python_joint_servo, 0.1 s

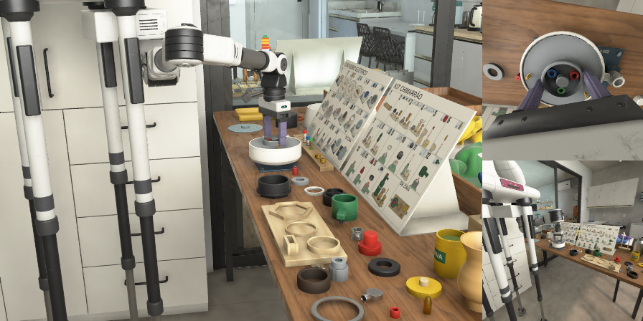R joints 103 106 -95 135 -82 76 29, 516 -200 81, 0 0 -100, -3 100 0, 75. Torso joints 613. Base. Camera -273 -1662 527, 40 87 -29, 90 -43 -3
arm.servo_j([1.799, 1.844, -1.650, 2.358, -1.433, 1.323, 0.501])
arm.gripper.move(0.075)
torso.move(0.613)
base.move(0.000, 0.000, 0.000)

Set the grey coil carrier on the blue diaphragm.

arm.servo_j([1.798, 1.843, -1.653, 2.358, -1.435, 1.322, 0.502])
arm.gripper.move(0.090)
